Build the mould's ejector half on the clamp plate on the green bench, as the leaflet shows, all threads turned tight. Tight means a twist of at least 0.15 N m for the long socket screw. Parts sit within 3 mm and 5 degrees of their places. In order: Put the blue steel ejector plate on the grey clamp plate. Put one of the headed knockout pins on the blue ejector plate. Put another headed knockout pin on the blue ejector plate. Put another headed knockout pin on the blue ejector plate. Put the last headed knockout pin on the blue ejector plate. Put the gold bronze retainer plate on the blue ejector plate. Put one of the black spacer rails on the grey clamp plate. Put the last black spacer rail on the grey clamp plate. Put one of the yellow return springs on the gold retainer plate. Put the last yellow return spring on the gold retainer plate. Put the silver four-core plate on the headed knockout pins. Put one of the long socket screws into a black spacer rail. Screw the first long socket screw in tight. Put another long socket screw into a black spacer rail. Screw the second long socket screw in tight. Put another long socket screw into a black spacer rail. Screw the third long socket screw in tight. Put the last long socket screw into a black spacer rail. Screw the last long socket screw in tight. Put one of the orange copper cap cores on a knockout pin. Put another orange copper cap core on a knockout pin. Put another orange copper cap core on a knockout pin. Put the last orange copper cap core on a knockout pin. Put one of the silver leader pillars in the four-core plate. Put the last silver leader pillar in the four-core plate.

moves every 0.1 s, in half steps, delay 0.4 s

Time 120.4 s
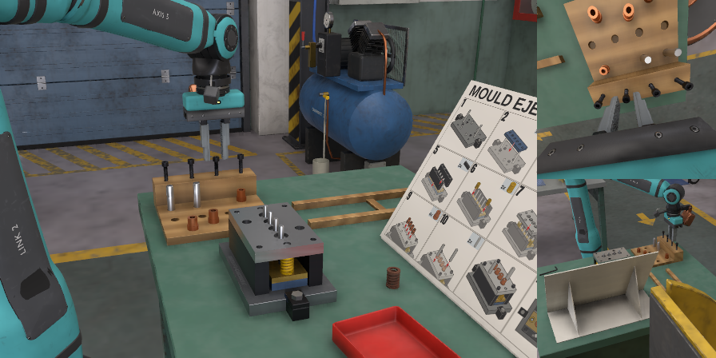C520 R473590518500600500404500471021

hold
R498484499
R498468499
R499436498
R499414498
R502402494
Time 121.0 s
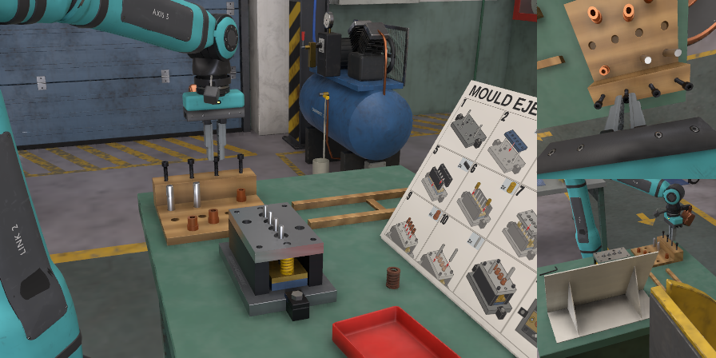C520 R473590518500600500404500471010

R504412487
R517432459
R532452428
R545472401
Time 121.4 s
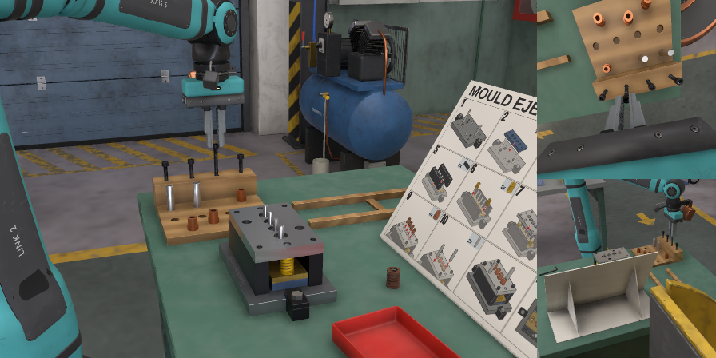C520 R473581518500600500404500471010

R551484386
R553492380
R554494378
R556496379
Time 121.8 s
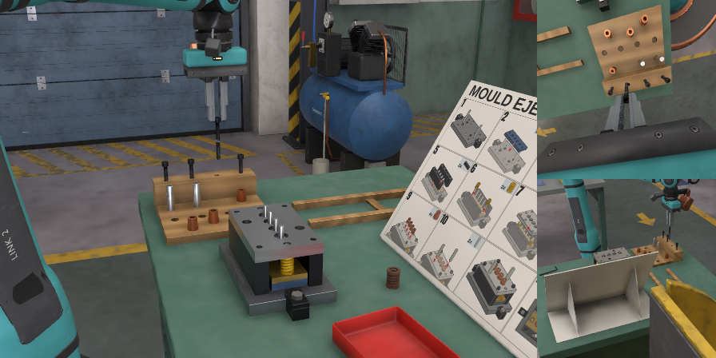C520 R475568512500600500404500471010

R556496379
R555496379
R554496378
R554496378
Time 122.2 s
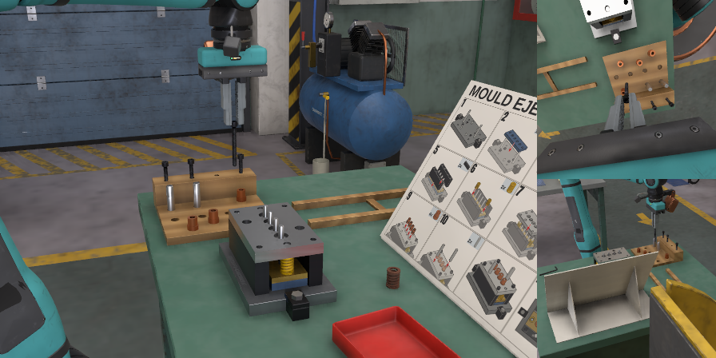C520 R485566492500600501404500471010

R554496378
R556496377
R556496379
R555496381498500499500
